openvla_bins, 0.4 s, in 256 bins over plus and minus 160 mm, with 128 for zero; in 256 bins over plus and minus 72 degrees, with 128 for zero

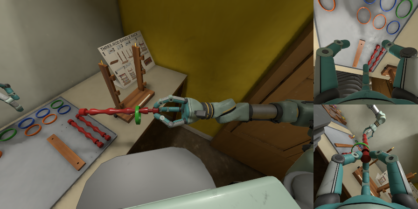R 3 21 388, -100 -1 -4, -1 -89 45, 20, tips 0 -18 146, 15 9 146, -15 9 146. L -583 7 441, 0 66 75, -28 -72 64, 85, tips 0 51 147, 44 -25 147, -44 -25 147. Base. Head -10 48. Camera 552, 0 -66 -75

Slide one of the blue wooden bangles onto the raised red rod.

129 128 128 128 128 128 8 128 128 128 128 128 128 128 128 128 129 127 128 128 128 128 154 128 128 128 128 128 128 128 128 128 122 130 122 128 128
